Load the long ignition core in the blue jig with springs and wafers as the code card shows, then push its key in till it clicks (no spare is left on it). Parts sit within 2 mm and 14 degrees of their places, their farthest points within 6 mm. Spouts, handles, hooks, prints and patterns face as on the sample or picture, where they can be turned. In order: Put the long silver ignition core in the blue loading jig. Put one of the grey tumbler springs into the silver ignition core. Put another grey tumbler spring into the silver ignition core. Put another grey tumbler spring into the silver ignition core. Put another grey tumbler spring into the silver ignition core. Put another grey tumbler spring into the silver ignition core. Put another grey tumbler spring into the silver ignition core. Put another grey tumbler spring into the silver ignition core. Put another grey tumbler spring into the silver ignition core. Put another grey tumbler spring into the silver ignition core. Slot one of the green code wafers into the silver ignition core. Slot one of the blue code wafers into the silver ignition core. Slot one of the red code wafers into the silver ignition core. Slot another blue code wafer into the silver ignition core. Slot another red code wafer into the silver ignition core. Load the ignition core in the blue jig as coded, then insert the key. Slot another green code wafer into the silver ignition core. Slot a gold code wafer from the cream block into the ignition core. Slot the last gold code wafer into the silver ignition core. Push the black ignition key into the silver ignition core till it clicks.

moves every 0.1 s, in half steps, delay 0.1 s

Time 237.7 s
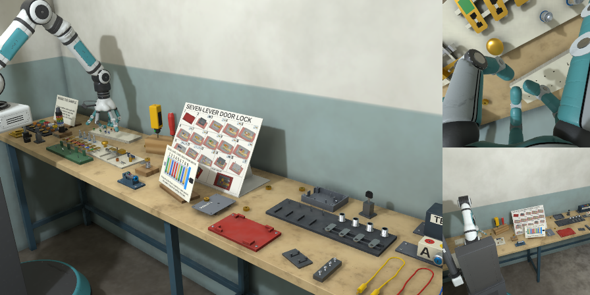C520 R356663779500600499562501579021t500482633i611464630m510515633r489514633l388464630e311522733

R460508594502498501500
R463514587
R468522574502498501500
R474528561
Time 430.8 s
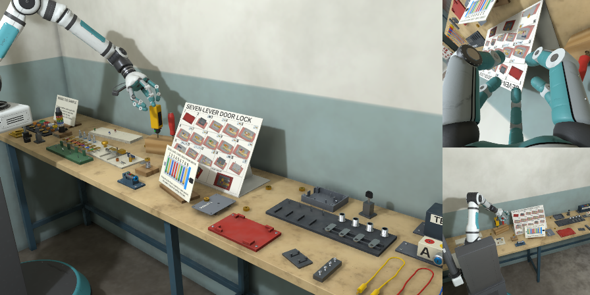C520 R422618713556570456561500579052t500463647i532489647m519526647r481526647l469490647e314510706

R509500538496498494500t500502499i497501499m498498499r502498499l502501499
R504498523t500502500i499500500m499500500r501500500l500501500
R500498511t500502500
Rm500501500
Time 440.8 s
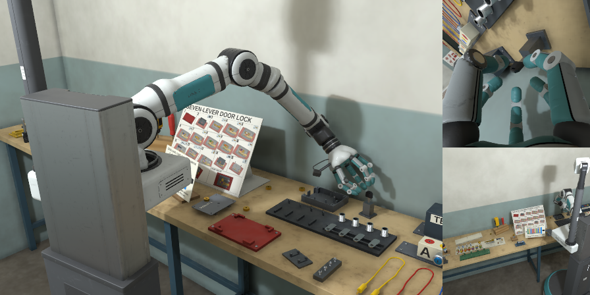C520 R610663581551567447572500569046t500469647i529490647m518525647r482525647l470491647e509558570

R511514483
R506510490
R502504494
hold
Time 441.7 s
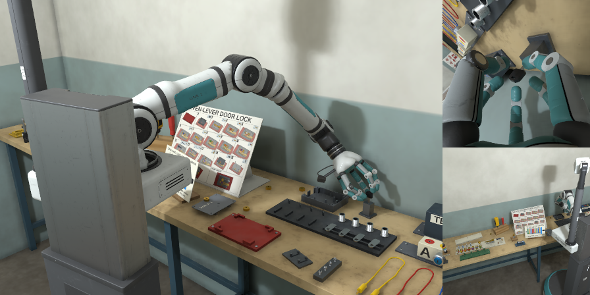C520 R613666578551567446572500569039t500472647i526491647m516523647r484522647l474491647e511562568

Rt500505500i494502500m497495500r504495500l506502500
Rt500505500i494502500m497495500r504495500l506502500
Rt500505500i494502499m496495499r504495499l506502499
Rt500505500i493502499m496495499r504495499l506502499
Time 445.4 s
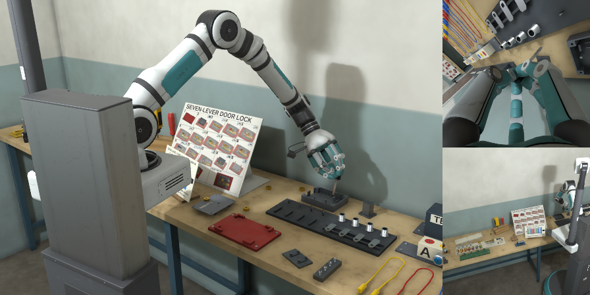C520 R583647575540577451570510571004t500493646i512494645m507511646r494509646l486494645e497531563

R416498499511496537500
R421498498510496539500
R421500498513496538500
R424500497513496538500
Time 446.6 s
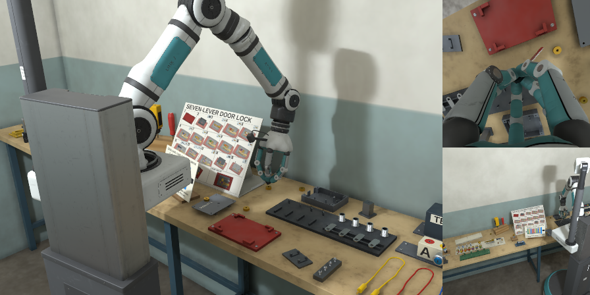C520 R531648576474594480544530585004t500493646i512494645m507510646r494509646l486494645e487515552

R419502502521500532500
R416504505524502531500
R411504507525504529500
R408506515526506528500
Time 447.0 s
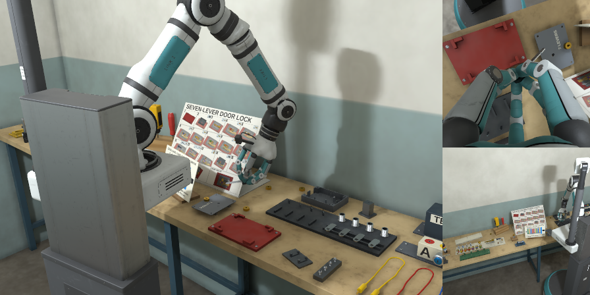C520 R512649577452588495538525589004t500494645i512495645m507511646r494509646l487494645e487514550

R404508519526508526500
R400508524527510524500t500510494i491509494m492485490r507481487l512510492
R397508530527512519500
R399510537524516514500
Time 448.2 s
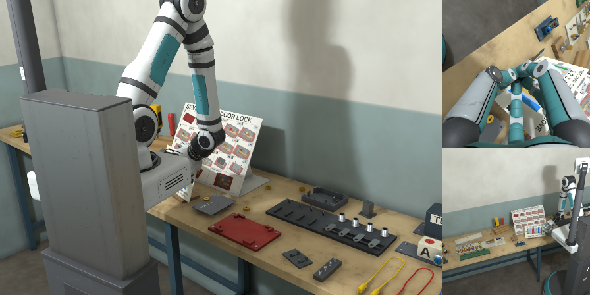C520 R450656608444568547561495579004t500494645i512495645m507511646r494509646l487494645e475513562

R419526567503514486500m493484490r507480487l511511492
R424532564503512488500
R433538564503510488500
R448542559501506492500
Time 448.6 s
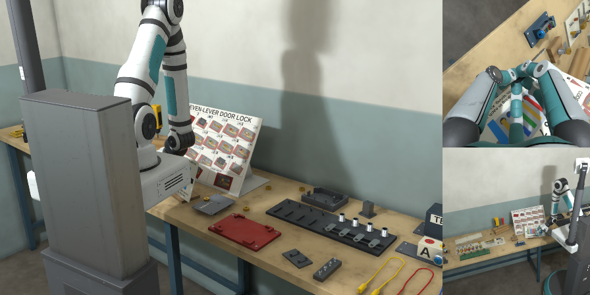C520 R434663623456572553567487573004t500494646i512495645m507511646r494509646l487495645e460515576

R465544550
R480544539500502500500
R491540529
R494530519
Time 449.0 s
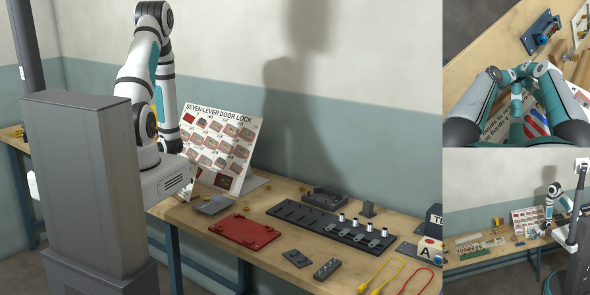C520 R427672633459573554568485572004t500494646i512495645m507510646r494509646l487495645e452524587

R497520512
R498510506
Rt499510493i492509494r507480485
R501498498
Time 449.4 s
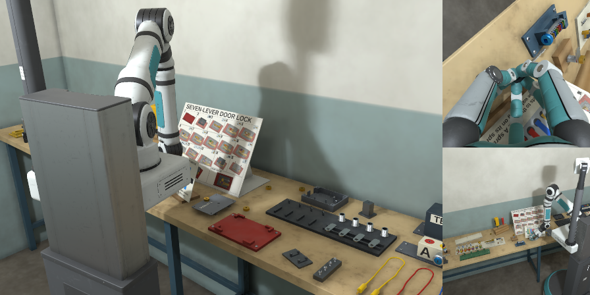C520 R427677636459573554568485572004t500494646i512495645m507510646r494509646l487495645e451529592

hold
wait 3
R503498497
hold
hold
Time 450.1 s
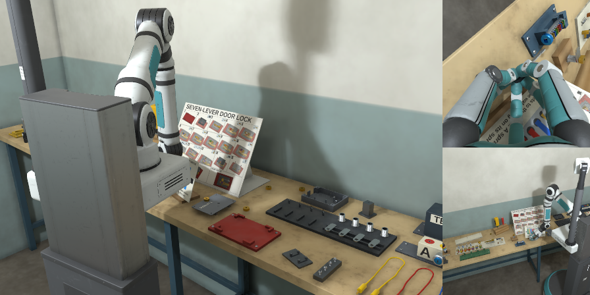C520 R427677636459573554568485571004t500493645i512495645m507510646r494509645l487495645e451529592

hold
R493498506494494500500
R490500513488488497500
R489500517488488497500
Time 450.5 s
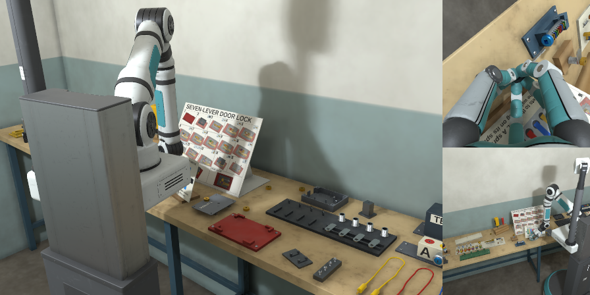C520 R427677636458574552567487573004t500493645i512495645m507510646r494509645l487495645e451529592

R490500513490492498500
R497498507t499510494m494483489l510511492
hold
hold
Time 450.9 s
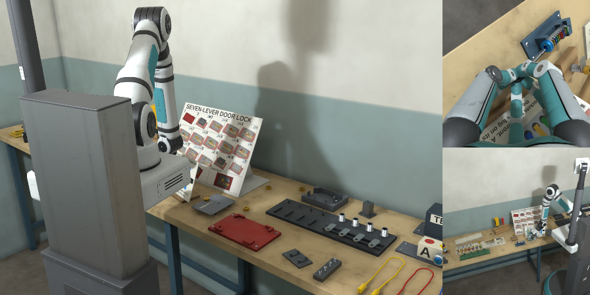C520 R425677639456578544562491578004t500493645i512495645m507510646r494509645l487495645e449528591

hold
R496498500t499512493i490511493m492482488r508478484l512511492
R492498503t499512492l513511491
R491500505t499512492r508477483
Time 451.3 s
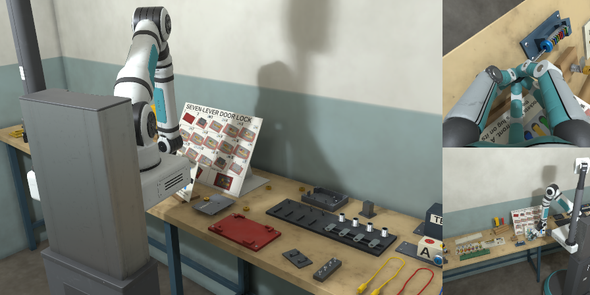C520 R424677640456578544562491578003t500493646i512495645m507510645r494509645l487495645e449528591

R494500504t499512492i490511492
hold
hold
hold
R494498504t499518487i482513486m487475480r513472475l520514484
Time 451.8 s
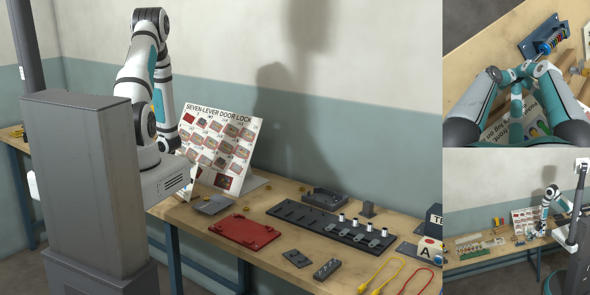C520 R423677641456578544562491578003t500494645i512495645m507510645r494509645l487495645e448529592

R487496510t499519486i480514484m486474478r514470473l522514483
R484496513t499519486r514470472l522514482
R484498513t499519486
R484498513
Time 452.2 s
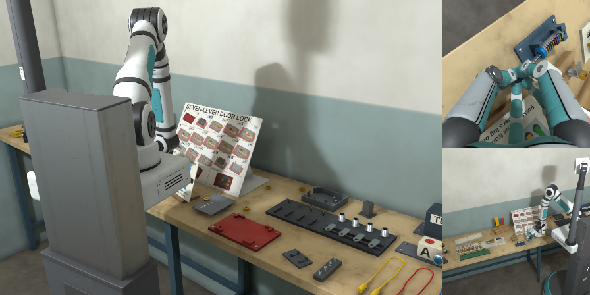C520 R421677643456578544562491578003t500494645i512495644m506510645r494508645l487495644e446529592

R484498513
R483498515
R482498517
R482498517
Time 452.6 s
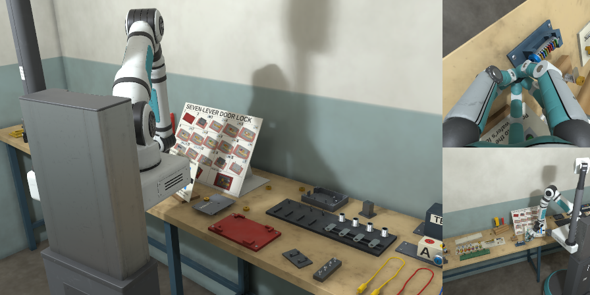C520 R418677646456579544562491578003t500494645i511495644m506510645r494508645l487495644e443529593

R483498515t499519486m487473477l521514483
R486498514t499519486
R489498511t499519487m487473478
R493498508t499519486
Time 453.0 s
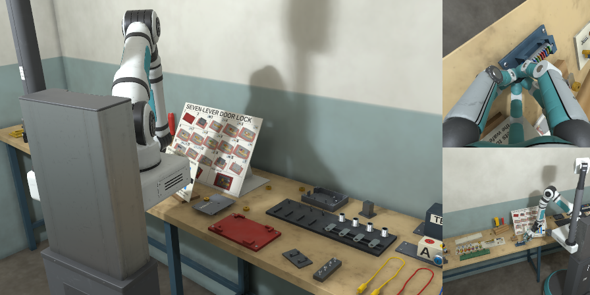C520 R414677649456579544562491578002t500494645i511495644m506510645r494508645l487495644e441530594

Rt499519486
R493498506t499519486r514470472
Rt499519486
Rt499519486l521515483
R497498503t499519486i482514485
R500498500t499515490i486511489m489480484r511475479l517510488
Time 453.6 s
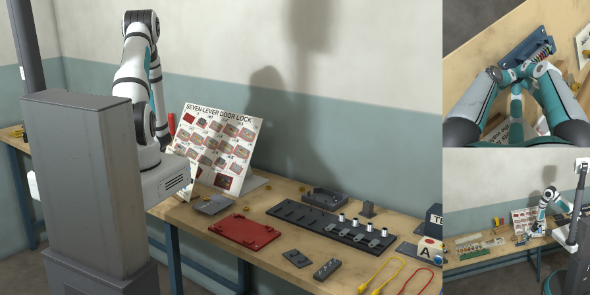C520 R414677649457579544562491578002t500494645i511495644m506510645r494508645l487495644e440530593

R500498500t500505497i495504497m496492496r504491495l506504497
Rt500499500i499500500m499500500r499500500l499500500
Ri501500500m501500500
Rt500500499m501500499r500500499
Rt500500499i501501499m501500499r500500499l500501499
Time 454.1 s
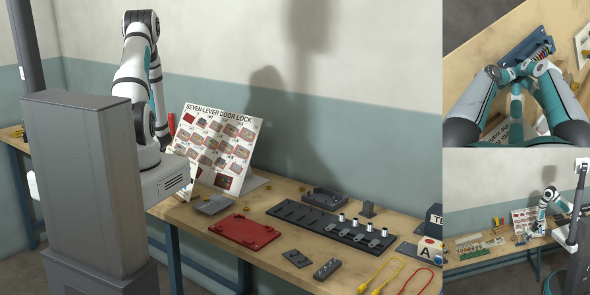C520 R414677649456579544562491578007t500492646i513493645m507512646r493510646l485493645e441530593

Rt500498499i502500499m502502499r499502499l498500499
Rt500491500i507499500m505505500r496506500l492499500
Rt500487501i511498502m509510501r492510501l486498502
Rt500487502i514498503m507508501l486498502
Ri516498504m503504501r496505501l494499502
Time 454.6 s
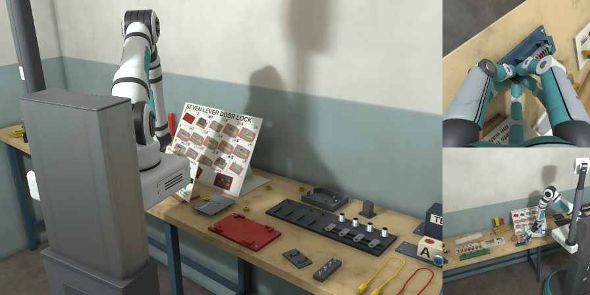C520 R414677649456578544562491578020t500484645i516492643m511516645r489515645l478492645e441530594

Ri516499504r499501501l500500501
Ri516500504
Ri517500505m500499500l503501500
R500496500500500500500i515501505l503501500
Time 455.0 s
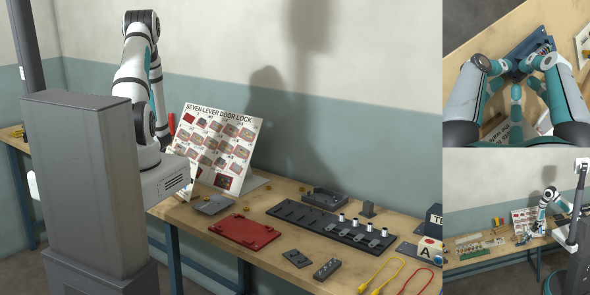C520 R414677649456578544562491578033t500476647i522490644m515521646r485520647l473492647e441530594

R506488491i498500500l503501500
R510476487i491501499
R512460486i490501499
R515448484i493501499l501500500
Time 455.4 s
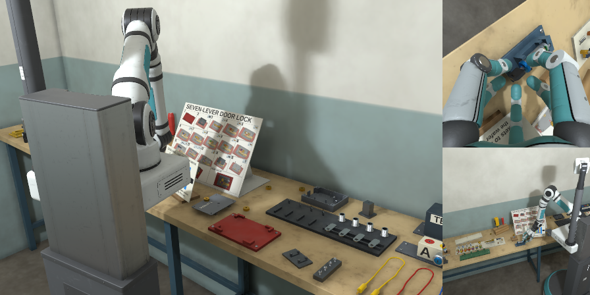C520 R415675648456579544562491578033t500476647i531491648m515520646r486520647l476493647e441528592

R512434486i495501499
R510426487
R508428490
R505436493
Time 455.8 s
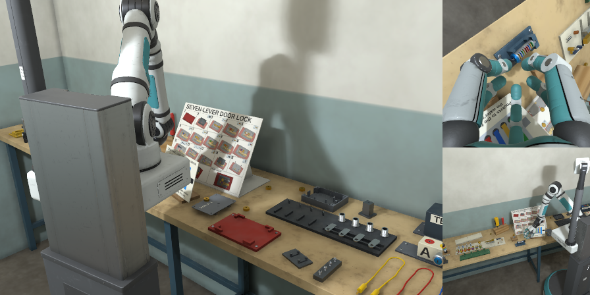C520 R418662646456578544562491578033t500476647i524492647m515520646r486520647l477493647e443517582

R504446495
R503454497
R501466496
R500476496
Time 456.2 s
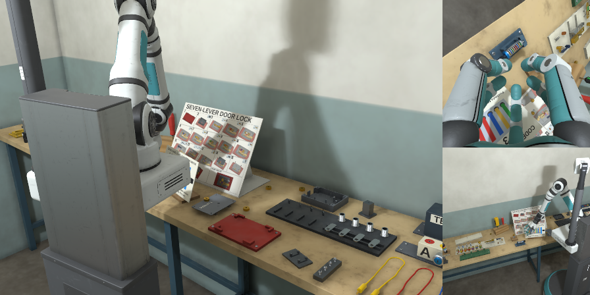C520 R418650645457579544562491578032t500476647i524492646m515520646r486520647l477493647e442509572

hold
R501496498
R501498498
hold
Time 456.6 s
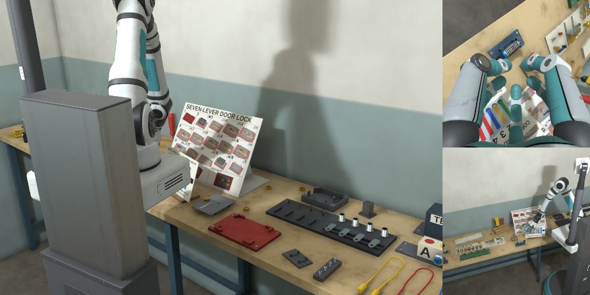C520 R418647645456579544562491578032t500476647i524492646m515520646r486520647l477493647e442508569

hold
hold
hold
hold
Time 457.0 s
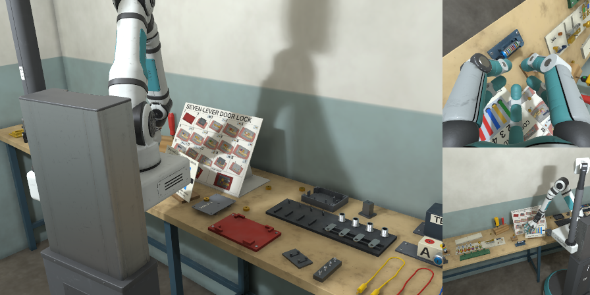C520 R418647645456579544562491578032t500476647i524492646m515520646r486520647l477493647e442508569

hold
hold
hold
hold
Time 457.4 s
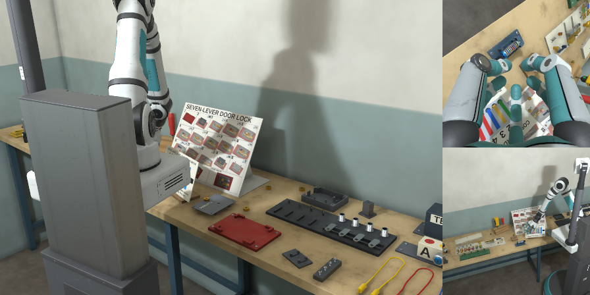C520 R418647645456579544562491578032t500476647i524492646m515520646r486520647l477493647e442508569

done
